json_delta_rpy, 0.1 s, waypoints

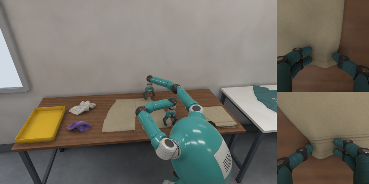R 677 -405 818, 1 0 -100, 72 70 1, 41, tips 0 -29 145, 12 29 146, -12 29 146. L 295 -181 818, 1 0 -100, -71 -70 -1, 41, tips 0 28 146, 12 -30 146, -12 -30 146. Base. Camera -237 933 1877, 53 -67 -52, -78 -62 0

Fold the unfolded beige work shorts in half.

{"right": {"position": {"x": 1.8, "y": 1.6, "z": -3.8}, "rotation": {"roll": -0.6, "pitch": 0.4, "yaw": 0.0}, "grip": 0.23, "thumb": {"thumb_x": 0.0, "thumb_y": 6.3, "thumb_z": 0.1}, "index": {"index_x": 0.0, "index_y": -6.1, "index_z": 0.1}, "middle": {"middle_x": 0.0, "middle_y": -6.6, "middle_z": 0.3}}, "left": {"position": {"x": 2.4, "y": 1.5, "z": -3.5}, "rotation": {"roll": -0.1, "pitch": 0.4, "yaw": 0.0}, "grip": 0.24, "thumb": {"thumb_x": 0.0, "thumb_y": -6.4, "thumb_z": 0.0}, "index": {"index_x": 0.0, "index_y": 6.0, "index_z": 0.0}, "middle": {"middle_x": 0.0, "middle_y": 5.0, "middle_z": -0.1}}, "base": {"forward": 0.4, "left": -0.1, "turn_left": 0.0}}
